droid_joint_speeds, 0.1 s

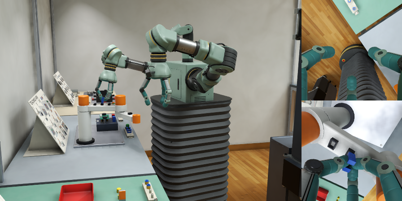R joints 105 16 -85 98 -124 111 68, 507 2 231, 24 7 -97, -91 37 -20, 3, tips 0 -11 145, 5 5 143, -7 6 144. L joints 146 67 -128 83 -122 134 -54, 419 520 298, 0 0 -100, 96 -27 0, 62, tips 0 38 146, 34 -19 147, -34 -19 147. Torso joints 334. Base. Camera 875 1616 522, -36 -92 -18, -93 36 -1

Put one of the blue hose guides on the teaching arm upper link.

[0.02, -0.16, -0.10, -0.64, 0.38, 0.21, -0.56, 1.00, 0.000, 0.000, 0.000, 0.000, 0.000, 0.000, 0.000, 0.000, 0.000, 0.00, 0.00, 0.00, 0.00, 0.00, 0.00, 0.00, 0.57, 0.000, 0.000, 0.000, 0.000, 0.000, 0.000, 0.000, 0.000, 0.000, 0.000, 0.000, 0.000, 0.00]
